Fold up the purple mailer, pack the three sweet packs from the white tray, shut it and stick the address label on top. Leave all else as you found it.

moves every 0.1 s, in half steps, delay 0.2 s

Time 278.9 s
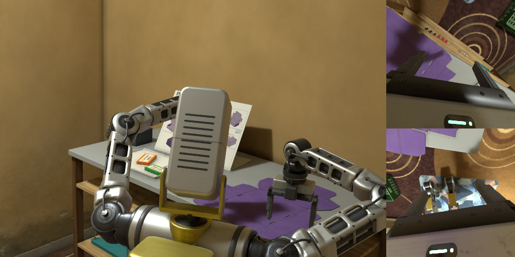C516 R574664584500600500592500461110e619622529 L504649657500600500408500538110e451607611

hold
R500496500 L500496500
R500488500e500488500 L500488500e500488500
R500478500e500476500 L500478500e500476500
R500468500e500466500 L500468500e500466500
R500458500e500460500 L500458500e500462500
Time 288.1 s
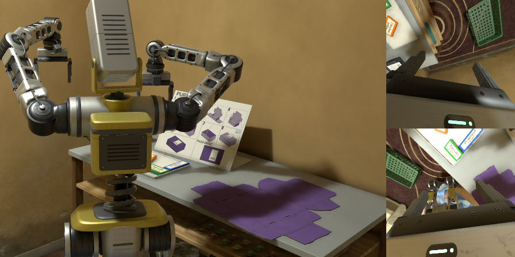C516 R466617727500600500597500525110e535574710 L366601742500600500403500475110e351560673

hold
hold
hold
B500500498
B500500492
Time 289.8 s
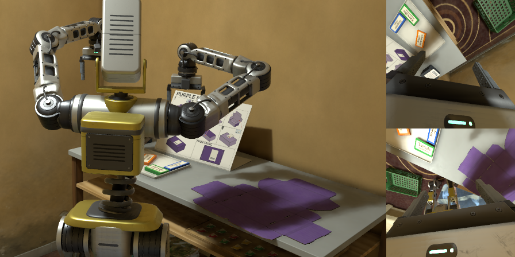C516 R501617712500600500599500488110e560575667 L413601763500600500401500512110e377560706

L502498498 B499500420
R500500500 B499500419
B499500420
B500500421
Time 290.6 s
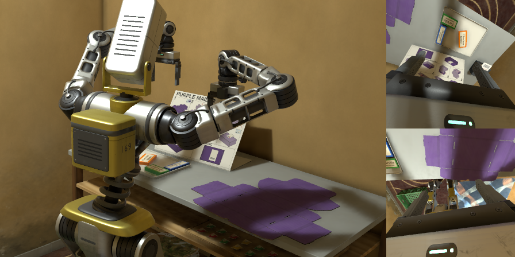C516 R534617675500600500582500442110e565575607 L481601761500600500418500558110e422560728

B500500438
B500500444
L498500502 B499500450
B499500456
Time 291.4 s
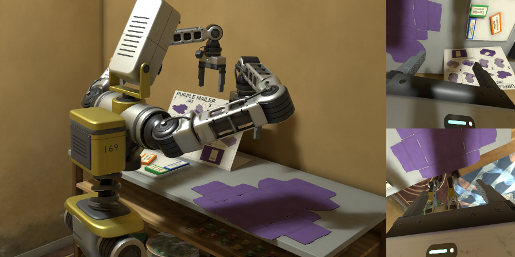C516 R544617643500600500558500419110e553575571 L522601742500600500441500581110e454560730

R498500502 L498500502
hold
R500500502
hold
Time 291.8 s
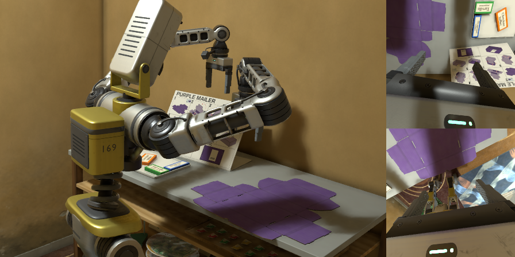C516 R544617640500600500556500417110e551574569 L526601739500600500444500583110e456560730

hold
hold
L504500500500502498500
L516502498504504494500
L532504497506508490500
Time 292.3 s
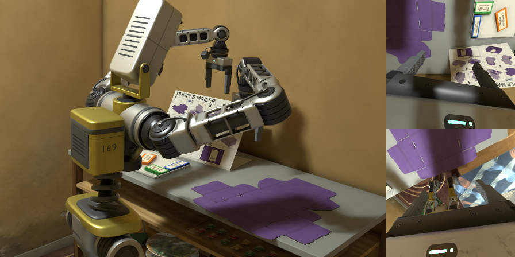C516 R544617640500600500556500417110e551574569 L526601739500600500444500583110e456560730

L550504494509514482500
L566502490513518476500e518514501
L583498485517524471500e522518499
L599492479517528465500e526518495
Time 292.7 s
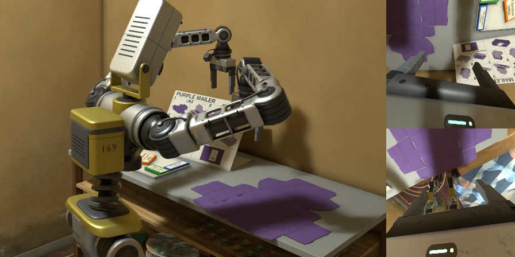C516 R545617640500600500556500417110e551574569 L535602739511599505451501587110e459562729

L611484467519534459500e528520495
L619472458522538451500e528524497
L626458444524540445500e530526495
L626440430524544439500e532528493
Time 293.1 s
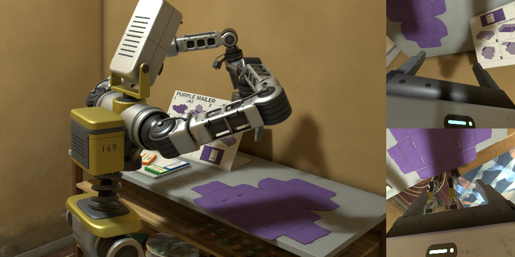C516 R544617640500600500556500417110e551574569 L557599733540591513473498596110e466567728

L623422416524546435500e534534491
L609406409524544431500e534536489
L593390411530542427500e530534489
L572382424542536427500e528524485
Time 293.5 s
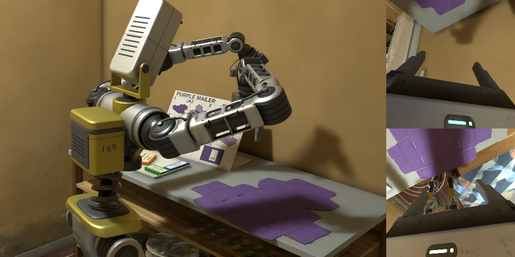C516 R544617640500600500556500417110e551574569 L584585716580560506503486599110e474574725

L552382440560530430500
L536392451582524434500e511490478
L520408451602518439500e503472476
L508426442614518447500e499464472
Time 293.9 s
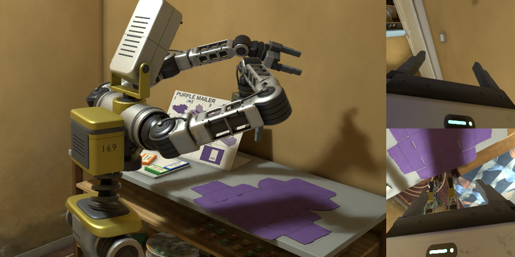C516 R545617640500600500556500417110e551574569 L599560701599512495510445583110e478575721

L498452434617520458500e497464472
L492480432617522466500
L488508436613524475500
L484532445608524485500
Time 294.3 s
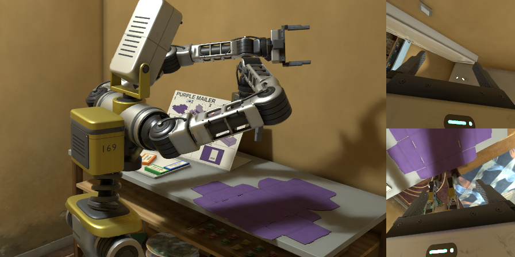C516 R544617640500600500556500417110e551574569 L600547687596486477488401510110e478567715

L481548463600522493500e493474478
L482558483592518499500
L482562503582514505500
L482554515572512508500
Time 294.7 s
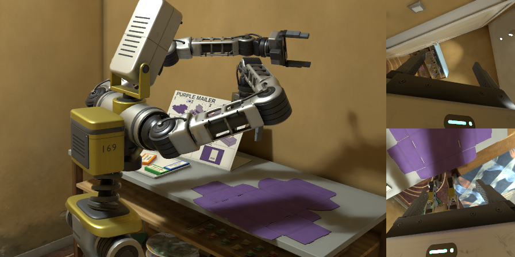C516 R544617640500600500556500417110e551575569 L596555677589505455474425439110e476561709

L481546523560510510500
L483538525548506509500
L487530524536504509500
L492518516524502507500
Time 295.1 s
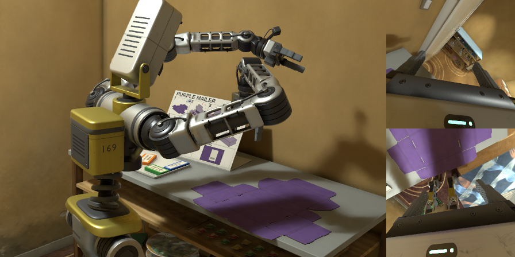C516 R544617640500600500556500417110e551574569 L592566681584534458470464412110e474557706

L496508508512502504500
hold
L500500502500500500500
hold
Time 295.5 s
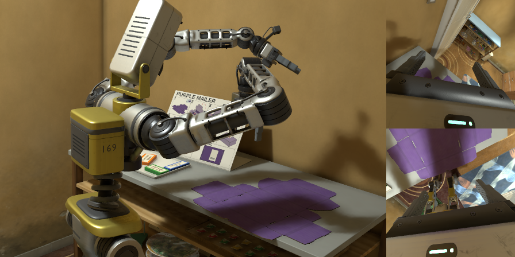C516 R544617640500600500556500417110e551574569 L591569684582544462470477408110e474556704

L500500500
R510508500502506500488 L494514504506508500489
R532528497504522500500 L474548513524526499500e493518546
R552544498504536500485 L459578523536540499480
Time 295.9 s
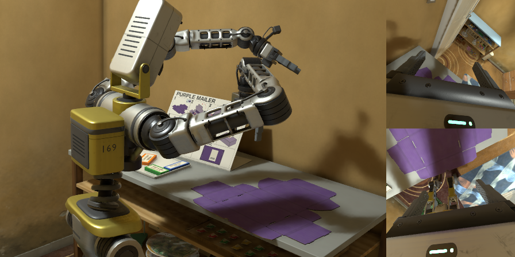C516 R545617640500600501554501416101e551575569 L590571684581544461467478408108e474556705

R560548498506540498500 L453588527540548499500
R560548496506540498488 L453588527542548501489
R558548494506540498500 L453586525542548501500
R558548496508540498488 L453586525542548499489
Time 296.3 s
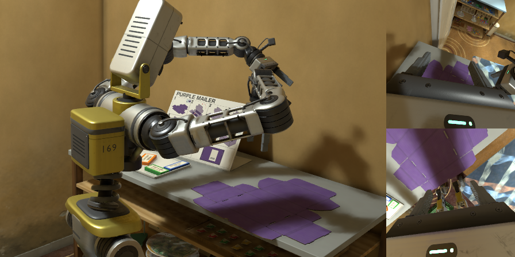C516 R558628639501600504528504404074e553581565 L580589690566557452438505422077e472563718

R560548498508540498500 L453588527540548499500
R558548496506540498488e502514494 L453588525540548501489e500516516
R558548496506540498500 L453586525542548501500
R560546496506540498488 L451586525542548499489
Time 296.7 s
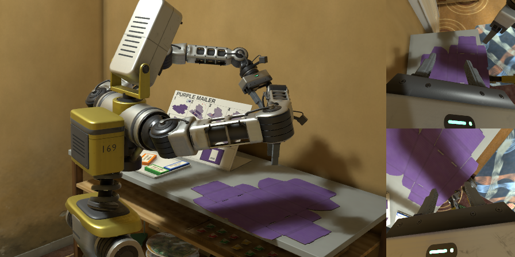C516 R571639638504600509497509400050e554586563 L570609696548573451415525454055e471568724

R558548496506540498500 L451588527542548499500
R558548498506540498488 L453588529542546501489
R558548496508540498500 L453586527542546501500
R558548496508540498488 L453586525542548499489
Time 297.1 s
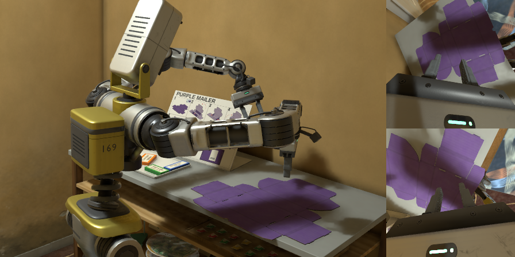C516 R584649637508599511466513407026e555590563 L559628702532587462406534498033e470570727

R560548496506540498500 L453586525542548499500
R558548498506538498493 L453586527540546501489e496518516
R554550500506536498500 L453586527540546501500e495526522
R548550503504530498495 L455586525540544499495e495530522
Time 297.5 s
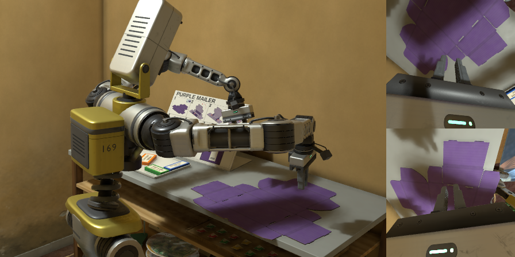C516 R597660636512598513440518422005e557595566 L549648707522596482414527542011e469573729

R544552509504522498500 L465586527536540499500e501536518
R538554513504514498500 L479584527530534501495e508548516
R531554517502508500500 L499582528520522501500e514562514
R525554519 L515580528510510500500
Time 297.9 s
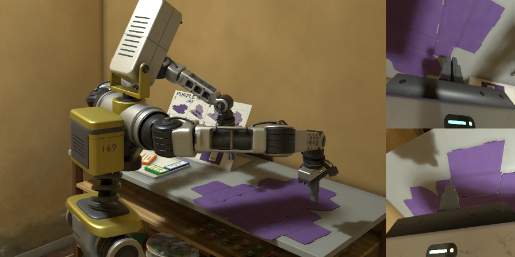C516 R607672638515598514427521435000e559600573 L541667713519598502432512572000e469581734

R523554521 L525576529
R519544519 L525562523
R510524510 L514532512500500498500
hold
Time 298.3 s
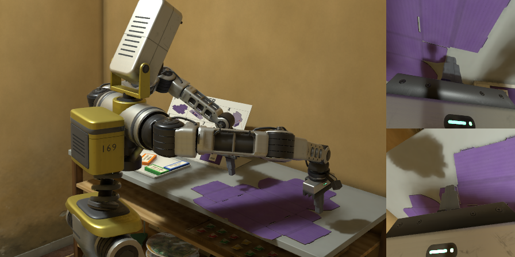C516 R612684642515598514426520436000e560607582 L545683719519598506435508576000e474594734

hold
hold
R502518502 L502518502
R502534504 L502536502
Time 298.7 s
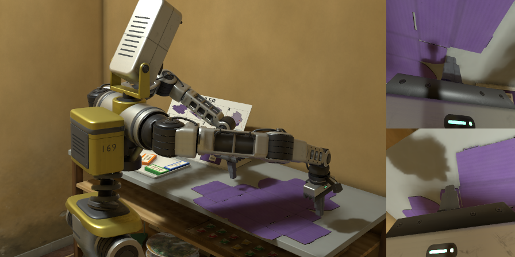C516 R612684643515598514426521436000e560607583 L546684719520598506435509576000e474595734

R500536504 L502538500e504532500
R500528502 L502528502e500534504
R500516502 L498514502
R498504500 L498504498
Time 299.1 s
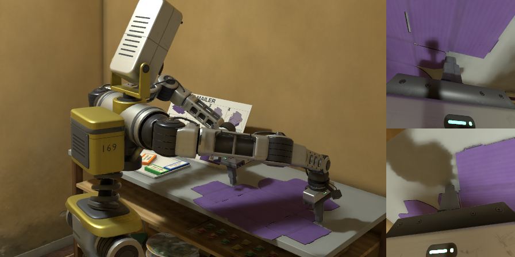C516 R613691643515598514426521436000e560611585 L546691720520598506435509576000e475601734

R490502498 L496504492
R482502497 L490504486
R472502505 L480504495502502502500
R462502515500502500500e500484494 L470504513504502504500
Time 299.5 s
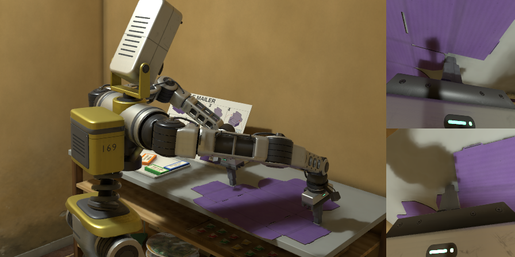C516 R611692643516598514426521436000e560610584 L545691719520598506435509576000e475601734

R451502525500504500500 L459504531508502506500e473502523
R443502530500504502500 L453504541508502506500e465502529
R439502534500504502500 L451504545506504504500e463496529
R441502534500504500500 L453504543506504504500e465494525
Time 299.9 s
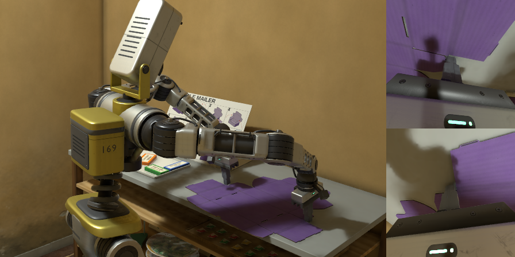C516 R601692647516598513425521437000e560607583 L538691724518598510436503577000e470600738

R463502521 L469504527
R486502508 L488504514
hold
hold
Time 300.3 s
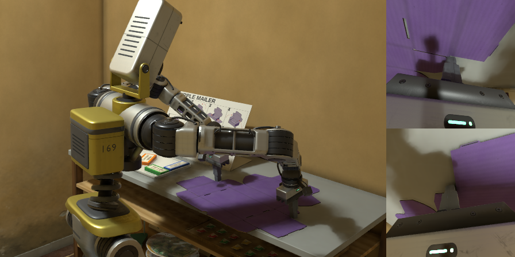C516 R593692652517598513424521439000e560606585 L531691729517598512438501578000e464599742

R504478502 L490470490
R504458504500500502510 L479442469
R492458512504500506500 L470448435
R475476519506500512509 L459476411
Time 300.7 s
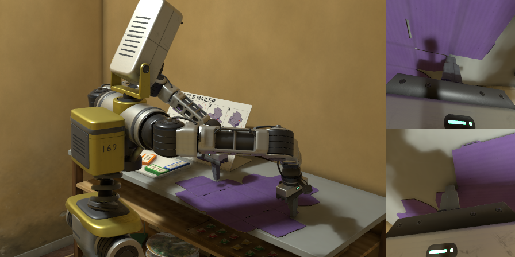C516 R593687653516598513424521439010e560604584 L529685726516598512438501578000e462595743

R469492527508498516500 L455488403
R467500529508498516510 L455490403500500500500e523478481
R465502529508498516500 L457492403e533482473
R463500529508498516510 L457496401502500498500
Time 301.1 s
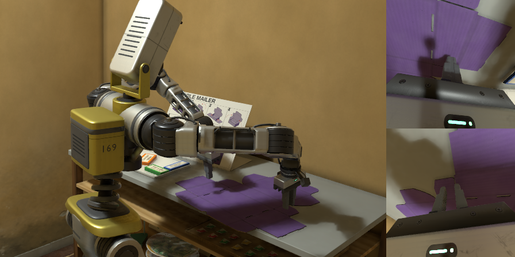C516 R587684658505598518422515439029e560604585 L519681706517598513438500578000e465590740

R463502527508498516500 L463502399502500496500
R465502527510500516510 L469508397504500494500
R465502529510500516500 L473514395506500494500
R465502529508498516510 L475516395506500492500
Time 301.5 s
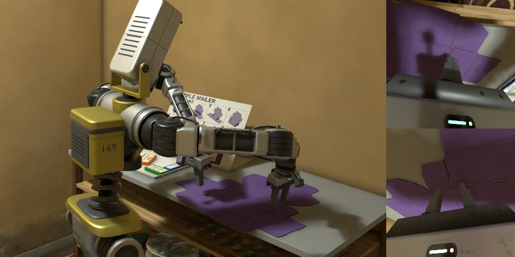C516 R579684664493597524421509439049e560607587 L511681683520597515438500578000e476590731

R465500529508498516500 L475520397506500490500
R463500527508498516510 L479526405506500492500
R465500527510498516500 L494550440502500494500
R467502527508498514500 L507568478
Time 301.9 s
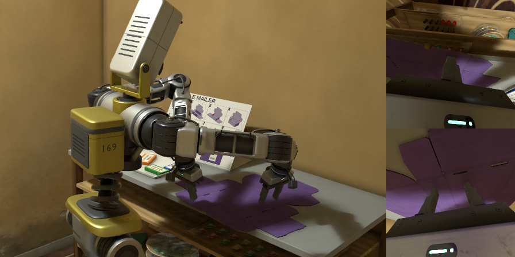C516 R571685670480593530421503438069e560610589 L506686661526594521438500578000e491597711

R479502519504498508500 L506548498500500500500
L502516500
L500502500
hold
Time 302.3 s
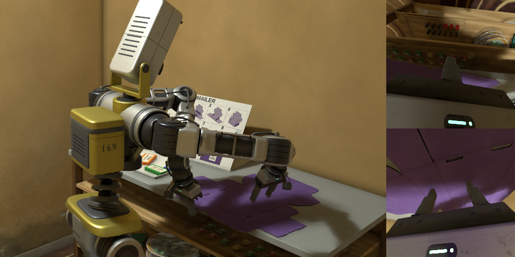C516 R566685674474591533422500437069e560612591 L507695658527594521438500578000e493604707

hold
hold
R500520500 L504504504
R500542502 L508510508
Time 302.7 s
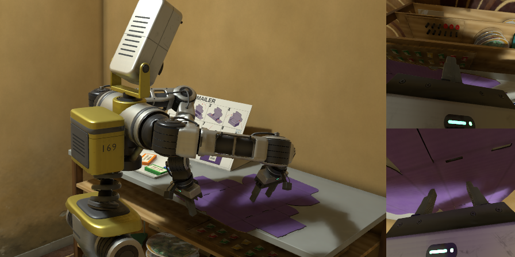C516 R566685674474591533422500438069e560612591 L507696658527594521438500578000e493605707

R500542502 L512514508
R500530500 L512512508
R500524500 L512504510
L516496512
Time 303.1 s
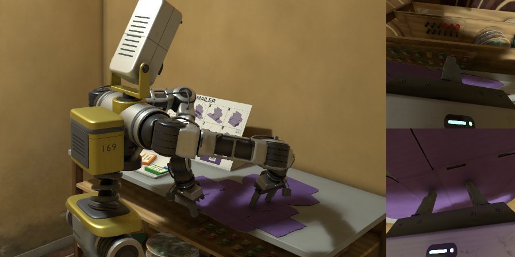C516 R566690674474591533422500438069e559616592 L508698659527594521438500578000e493606708

L514486508
L510476506e498472506
R498524498 L512468508
L516462510
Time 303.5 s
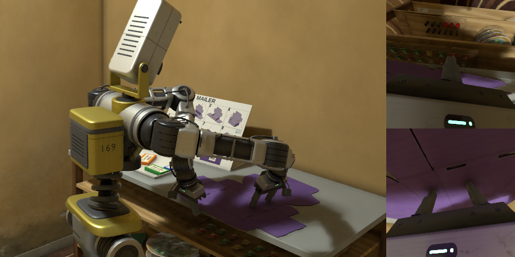C516 R566690675474591533422500438069e559616592 L510695661526594521438500579000e492603709

L522458515
L527456519
L537456525
L545460531
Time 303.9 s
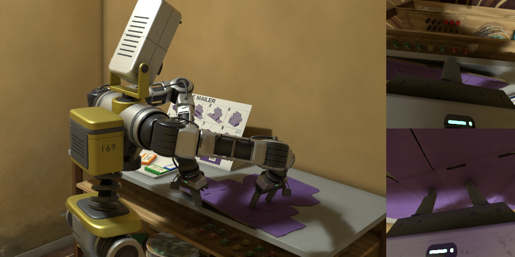C516 R566690675474591533421500438069e559616592 L512687663526594521438500579000e490596712

L551470538
L553482540
L553500542
L555516544
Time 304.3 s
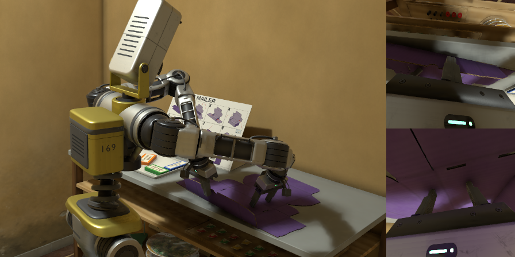C516 R566690675474590534421500438069e559616592 L521680670526594520438500579000e487591717

L547532539
L539540531
L523530519
L512516510
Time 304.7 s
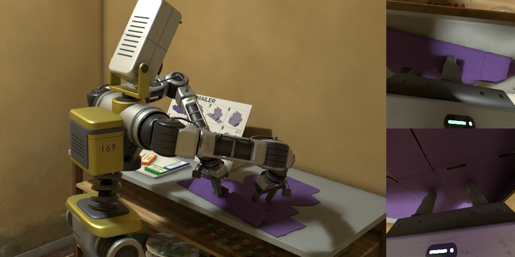C516 R566690675474591534421500438069e559616592 L530685676526594520438500579000e486595719

L494494496
L471474481
L449474472
L435490476
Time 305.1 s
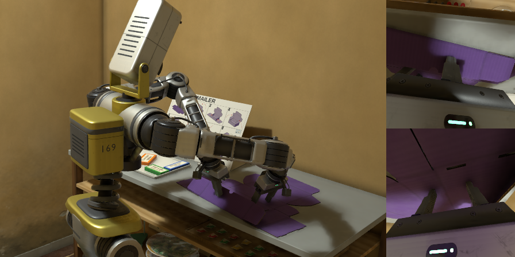C516 R566690675474590534421500438069e559616592 L527682674527594521438500579000e486593719

L428508496
L425520522498500504500
L437526548496500506500e467500547
L448528564494500508500e452500561
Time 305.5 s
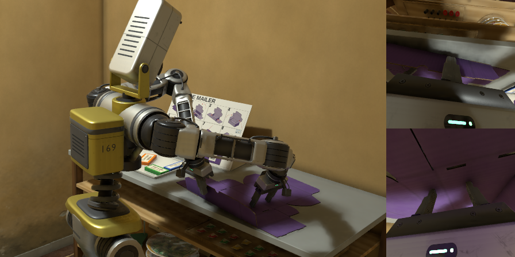C516 R566690675474590534421500438069e559616592 L511683674526594520438500578000e484592722

L454526571492500510500e442500564
L460524567492500512500e436510564
L477516541e457510543
L492506514
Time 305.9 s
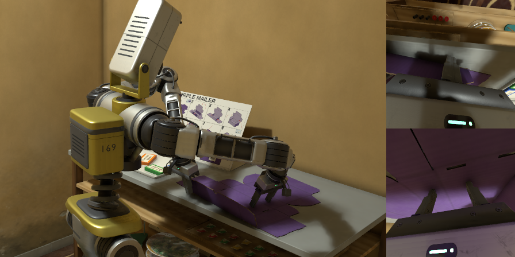C516 R566690675474590534421500438069e559616592 L501688688520597515438501578000e472593736

hold
hold
hold
hold
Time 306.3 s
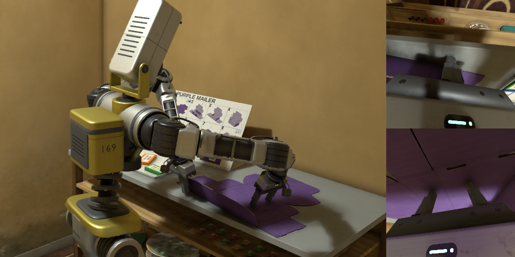C516 R566690675474590533421500438069e559616592 L499689690519597515438500578000e470593737

L504502502
L506502502
hold
hold
L502502502
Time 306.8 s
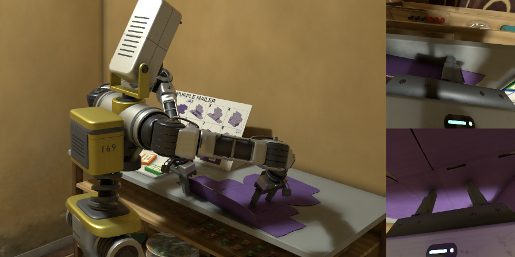C516 R566690675474590533421500438069e559616592 L500689690519597515438500578000e470593737

hold
L508502516e484508516
L517500541e461514533
L528498553
L547492543
L561486526500502500500
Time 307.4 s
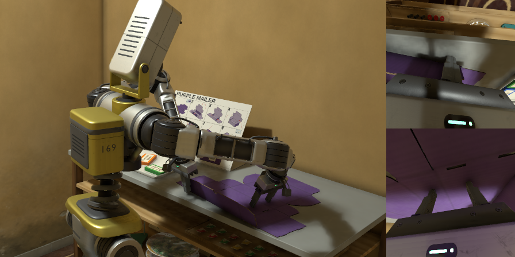C516 R566690675474591533421500438069e559616592 L502689696519597515438500578000e464595742

L568486508
L566490490500500500500
L561494472
L549498457
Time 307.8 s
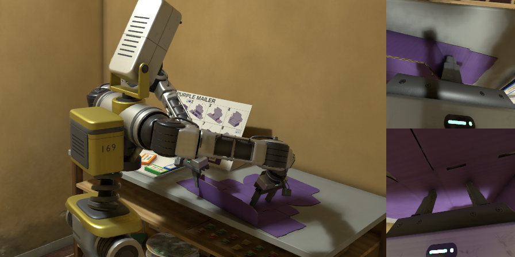C516 R566690675474591533421500438069e559616592 L515686700519597515439500579000e468593738

L538502445
L522508437
L504512434
L498510450
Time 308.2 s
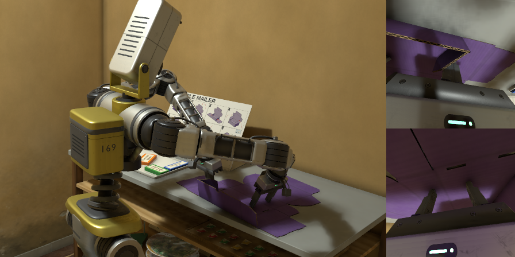C516 R566690675474590533421500438069e559616592 L525685690519597515439500579000e478596730

L499506478
L502500516
L504494556
L494492576e457480543
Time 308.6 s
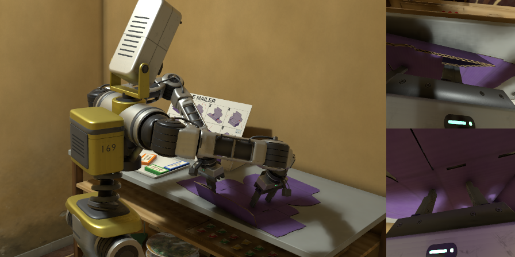C516 R566690675474590534421500438069e559616592 L524687681519597515439500579000e481597727

L472496575
L466500563496500508500
L483502545487500518500
L501504540481500523500
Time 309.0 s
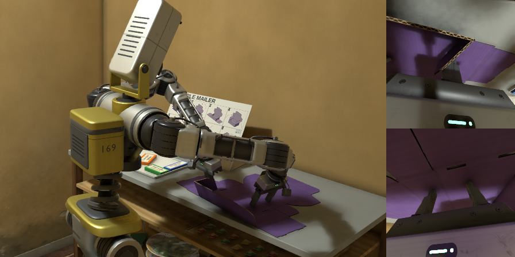C516 R566690675474590534421500438069e559616592 L520685697519597514439500579000e470594737

L515504548481500523500
L526504567485500518500
L532506581494500510500
L533506587
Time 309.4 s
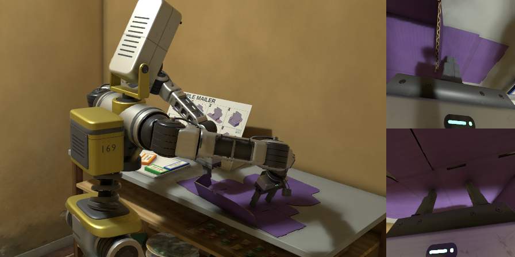C516 R566690675474590533421500438069e559616592 L521686707503600501438501579000e466597741

L535506585
L540510579500500500500
L548516565
L543514543
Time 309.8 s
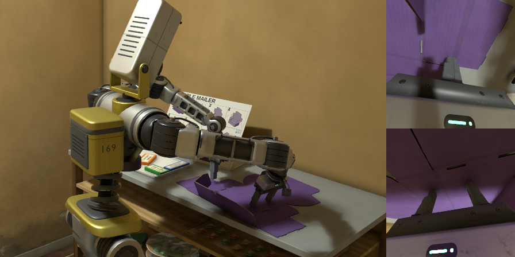C516 R566690675474590533421500438069e559616592 L528687726500600500438500579000e465602741

L521508519
hold
L502502502
hold
